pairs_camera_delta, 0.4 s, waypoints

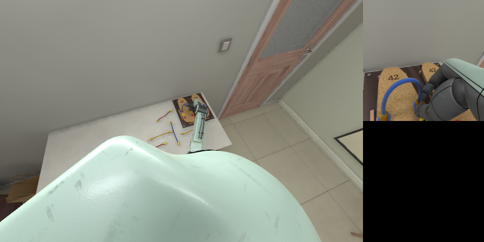R 79 -111 1045, -36 29 89, 40 -81 43, 1, tips 20 43 148, 23 71 150, 8 54 76, -14 52 67. Base. Head 43 60. Camera 1721, 0 -50 -87

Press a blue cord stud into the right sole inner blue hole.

position x=+17 y=+0 z=-18 rotation rx=-0.2 ry=+1.5 rz=-1.5 grip=+4 thumb thumb_x=+0 thumb_y=-4 thumb_z=+0 index index_x=-1 index_y=+3 index_z=+0 middle middle_x=+0 middle_y=+0 middle_z=+0 ring ring_x=+0 ring_y=+0 ring_z=+0 | base forward=+0 left=+0 turn_left=+0.0
